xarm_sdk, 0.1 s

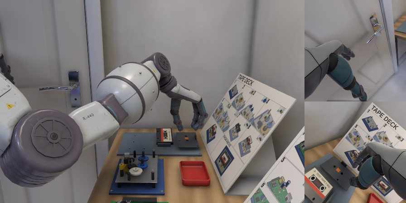R 638 -700 897, 4 -6 -100, 54 -84 7, 32, tips 21 32 153, 30 84 154, 6 84 154. L 412 -63 1054, 0 0 -100, -100 0 0, 119, tips 21 13 152, 30 -130 154, 6 -130 154. Camera -201 -844 1215, 92 30 -26, 31 -95 -1
right.set_servo_cartesian([637.6, -699.6, 897.1, 175.9, -0.1, 32.8])
right.set_gripper_position(230)
right.move_thumb(21.4, 31.5, 153.4)
right.move_index(29.6, 84.3, 154.3)
right.move_middle(6.1, 83.8, 154.4)
left.set_servo_cartesian([412.2, -62.9, 1054.0, -179.8, 0.2, -90.0])
left.set_gripper_position(850)
left.move_thumb(21.4, 13.5, 151.9)
left.move_index(29.9, -129.6, 153.6)
left.move_middle(5.8, -130.1, 154.5)

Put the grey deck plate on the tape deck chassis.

right.set_servo_cartesian([656.3, -704.9, 895.1, 175.4, 0.3, 25.1])
right.set_gripper_position(227)
right.move_thumb(21.4, 31.4, 153.5)
right.move_index(29.6, 83.9, 154.3)
left.set_servo_cartesian([411.6, -62.9, 1054.2, -179.8, 0.1, -90.0])
